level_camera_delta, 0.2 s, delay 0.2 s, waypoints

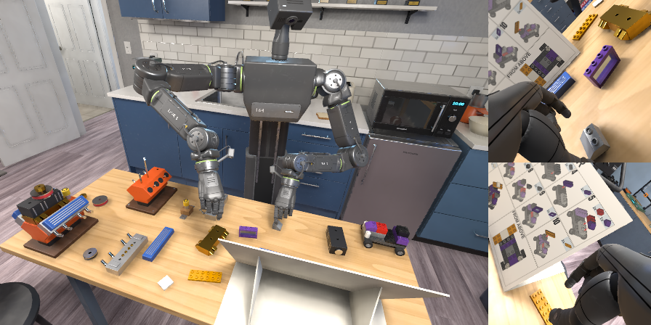R -58 467 511, 0 100 0, 31 0 -95, 18, tips 13 18 105, 13 60 105, 6 36 62, -9 34 55, -18 33 50. L 149 606 647, 0 100 0, 38 0 93, 37, tips 13 -5 105, 13 -73 105, 5 -37 62, -8 -34 55, -18 -33 50. Base. Camera 1508, 2 51 86, 100 -4 0

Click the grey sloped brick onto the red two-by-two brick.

R501500500500500500501t500500500m500500500r500500500l501500499 L495503500500500500499t500500499i500500500m500500499r500500499l500500500 B500500500
